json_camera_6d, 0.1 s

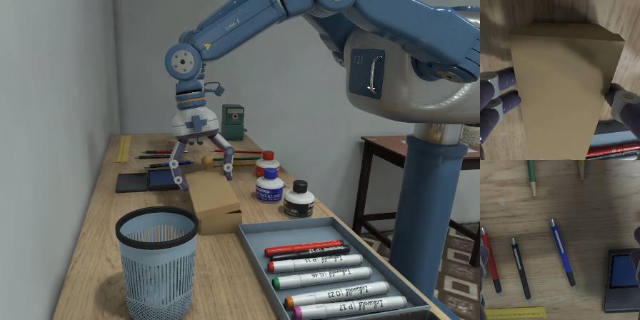R -130 -76 1015, -5 95 31, 22 31 -92, 126, tips 0 -75 146, 12 74 147, -12 74 147. L -73 38 763, 16 97 19, 96 -19 19, 74, tips 0 48 146, 12 -43 146, -12 -43 147. Camera 330, 4 -95 -30
{"right": {"position": [-0.130, -0.076, 1.015], "rotation": [0.974, -0.023, 0.224, 0.220, 0.313, -0.924], "gripper": 0.126, "thumb": [0.000, -0.075, 0.146], "index": [0.012, 0.074, 0.147], "middle": [-0.012, 0.074, 0.147]}, "left": {"position": [-0.073, 0.038, 0.763], "rotation": [-0.217, -0.150, 0.965, 0.964, -0.190, 0.188], "gripper": 0.074, "thumb": [0.000, 0.048, 0.146], "index": [0.012, -0.043, 0.146], "middle": [-0.012, -0.043, 0.147]}}

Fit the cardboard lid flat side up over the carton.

{"right": {"position": [-0.130, -0.076, 1.015], "rotation": [0.975, -0.022, 0.223, 0.219, 0.313, -0.924], "gripper": 0.126, "thumb": [0.000, -0.075, 0.146], "index": [0.012, 0.074, 0.147], "middle": [-0.012, 0.074, 0.147]}, "left": {"position": [-0.069, 0.042, 0.768], "rotation": [-0.212, -0.106, 0.971, 0.964, -0.184, 0.190], "gripper": 0.059, "thumb": [0.000, 0.031, 0.145], "index": [0.012, -0.030, 0.145], "middle": [-0.012, -0.031, 0.146]}}
